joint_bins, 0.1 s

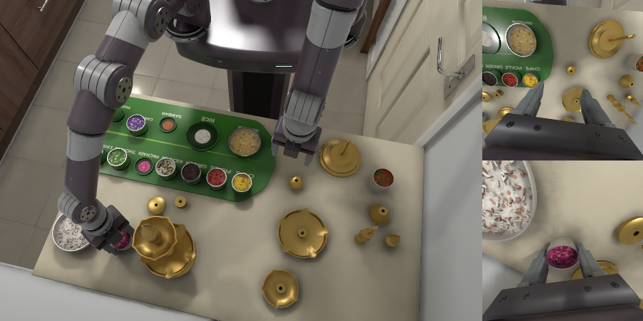R joints 18 69 19 47 17 41 -83, 589 -320 27, 14 16 -98, -79 61 -1, 55. L joints -15 14 24 113 -1 29 1, 377 103 196, 0 1 -100, 25 97 1, 70. Torso joints 781. Base. Camera 754 23 1007, -40 -5 -92, -9 100 -1

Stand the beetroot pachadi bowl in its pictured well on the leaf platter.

128 124 129 130 128 129 127 121 128 128 128 128 128 128 128 190 128 128 128 128
